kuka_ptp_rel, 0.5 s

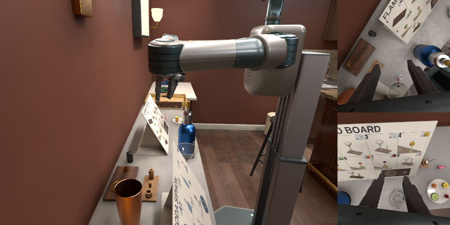R joints 78 54 -90 128 -121 82 78, 559 -257 291, 34 -1 -94, -4 -100 0, 43. L joints 87 34 -83 121 -96 94 50, 528 106 379, 11 -4 -99, -59 -80 -3, 65. Torso joints 923. Base. Camera 320 1069 652, 17 -93 -34, -98 -19 2

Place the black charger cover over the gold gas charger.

R: PTP_REL {A1 -0.01, A2 0.04, A3 0.00, A4 0.05, A5 -0.02, A6 -0.01, A7 0.01}
L: PTP_REL {A1 -6.23, A2 -1.46, A3 -3.68, A4 -15.41, A5 -5.61, A6 -5.57, A7 -21.47}
